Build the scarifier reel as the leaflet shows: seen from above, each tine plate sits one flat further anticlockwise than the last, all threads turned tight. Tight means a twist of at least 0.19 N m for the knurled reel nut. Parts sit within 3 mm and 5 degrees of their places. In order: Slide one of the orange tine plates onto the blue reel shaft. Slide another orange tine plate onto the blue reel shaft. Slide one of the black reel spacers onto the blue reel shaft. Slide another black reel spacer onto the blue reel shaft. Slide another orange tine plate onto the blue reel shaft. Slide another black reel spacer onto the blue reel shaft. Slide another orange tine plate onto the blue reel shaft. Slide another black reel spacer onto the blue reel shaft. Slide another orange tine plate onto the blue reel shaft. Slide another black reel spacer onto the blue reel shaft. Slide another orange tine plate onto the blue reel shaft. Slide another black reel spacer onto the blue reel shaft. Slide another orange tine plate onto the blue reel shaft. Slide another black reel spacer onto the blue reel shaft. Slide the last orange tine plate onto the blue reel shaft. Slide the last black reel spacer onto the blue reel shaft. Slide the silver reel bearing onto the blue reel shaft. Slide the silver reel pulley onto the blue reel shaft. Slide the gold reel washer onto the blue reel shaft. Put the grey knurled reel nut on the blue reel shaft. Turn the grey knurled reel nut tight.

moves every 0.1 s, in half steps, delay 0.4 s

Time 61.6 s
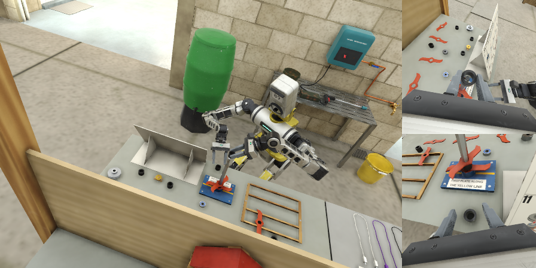C542 R585783498505568427400500493060e570777601 L583719459427568508511500599033e688710443

L500574500
L500586500
L500594500
L500594500
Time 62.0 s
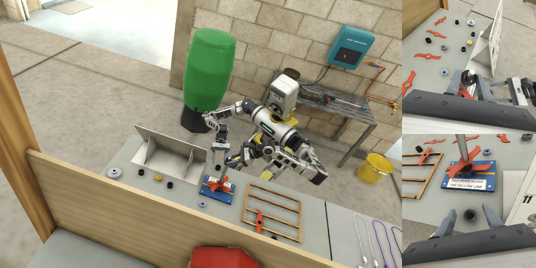C542 R585783498505568427400500493060e570777601 L582733459427568508511500599033e690715441

L500594500
L500590500e502528496
L501576502e501526497
L501558502e499522498
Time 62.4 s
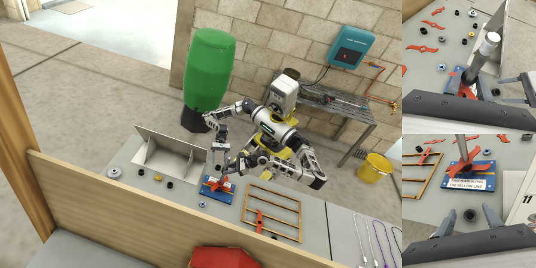C542 R585783498505568427400500493060e570777601 L582753459427568508511500599033e692722439

L500540500
L500526500
hold
L500502500
